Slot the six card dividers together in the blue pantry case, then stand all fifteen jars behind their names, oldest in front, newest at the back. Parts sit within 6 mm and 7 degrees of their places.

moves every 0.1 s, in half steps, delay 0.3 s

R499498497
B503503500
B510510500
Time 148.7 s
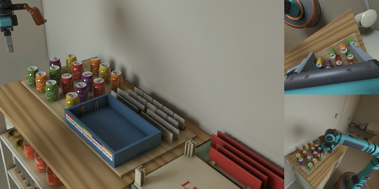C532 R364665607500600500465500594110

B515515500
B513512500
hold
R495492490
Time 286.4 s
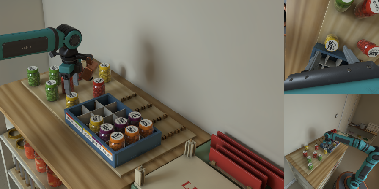C532 R428705588500600500527500596068

hold
hold
hold
R501496496
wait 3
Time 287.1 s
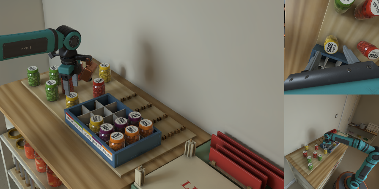C532 R427706589500600500527500596068

hold
R498512499
R498528499
R497544497
R497548497
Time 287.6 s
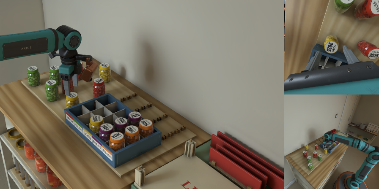C532 R428706589500600500527500596068

R499542496
R499528498
R499516498
hold
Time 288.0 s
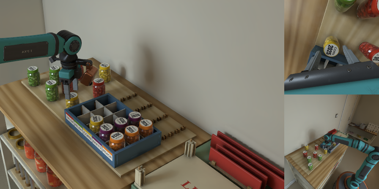C532 R427712589500600500527500596068

hold
R498498499500500500460
R499496498500500500460
R499496498500500500460
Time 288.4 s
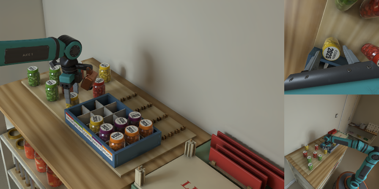C532 R427716589500600500527500596068

R499498498502500499490
R499498498502500499490
R499498498500500500490
hold
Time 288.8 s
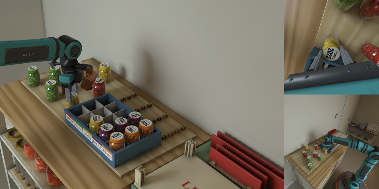C532 R427716589500600500527500596050

hold
hold
hold
hold
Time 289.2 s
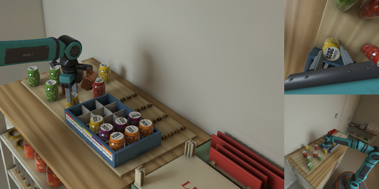C532 R427716589500600500527500596050

R498476499
R498450499
R498412499
R502386493
R517378481
R538388465502498499500
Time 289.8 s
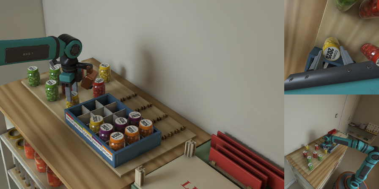C532 R427713589500600500527500596050

R563414443502494499500
R584442427500490500500
R596466417500488500500
R602482413500488500500
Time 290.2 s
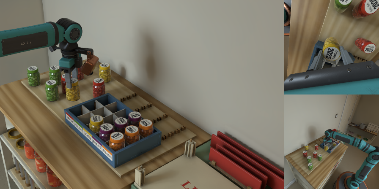C532 R430696586500600500526500596050

R603490411500488498500
R603494409500488498500
R604496408500488498500
R602498411500488498500
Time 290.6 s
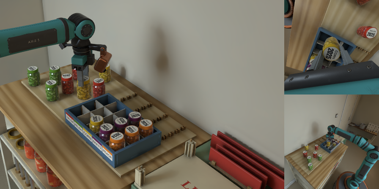C532 R444689575499600500521500598050

R589498423
R568498440
R542498462
R520496479498498500500
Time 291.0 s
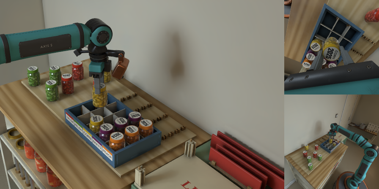C532 R461688560500600501514499599050

hold
hold
hold
hold
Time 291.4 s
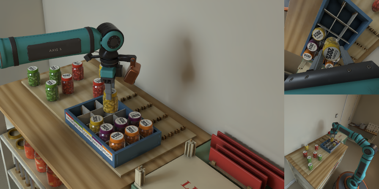C532 R470688553500600500512500599049

hold
hold
R498498502
hold
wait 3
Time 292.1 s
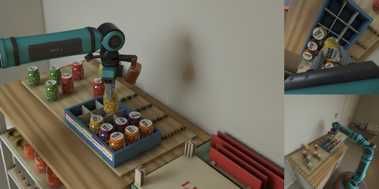C532 R471688552500600500512500599049

R496514498
R496536498
R498562498
R498580498
R498584498
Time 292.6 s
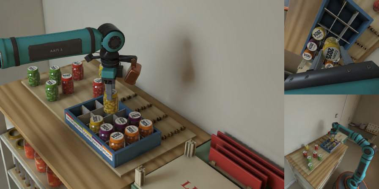C532 R471690553500600500512500599049

R498580498
R498566498
R498554498
R498538498
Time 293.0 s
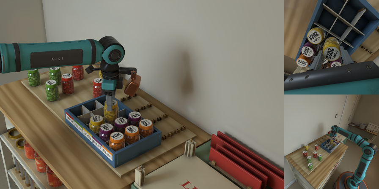C532 R471703553500600500512500599049

R498526498500500500519
hold
hold
hold
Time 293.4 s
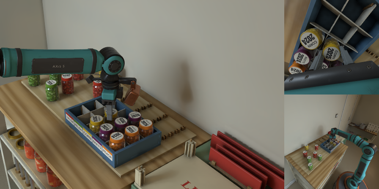C532 R470712552500600500512500599049

hold
hold
R498478500
R498452502
R497422512
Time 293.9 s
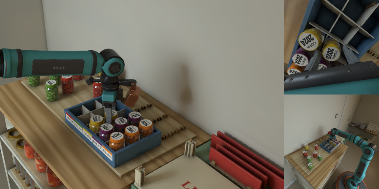C532 R470713552500600500512500599068

R494406531
R490418566502502500500
R485442596
R482468621500504500500
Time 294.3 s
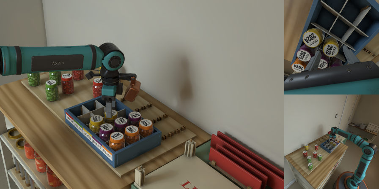C532 R470705553500600500512500599068

R480482631500504500500
R479490634500506500500
R480496634500506500500
R479498634502508500500
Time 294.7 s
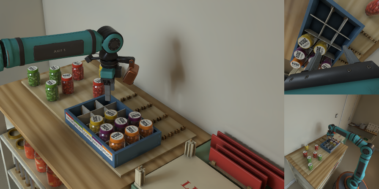C532 R468696569500600500513500599068

R480498635502508500500
R479498633502508500500
R481498633
R480498634502506500500
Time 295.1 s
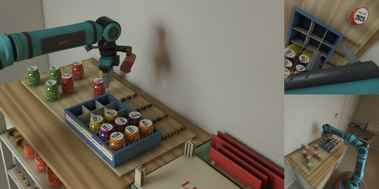C532 R465696591500600500517500599068

R480498634502506500500
R480498633500508500500
R479500633500508502500
R480506632502508502500
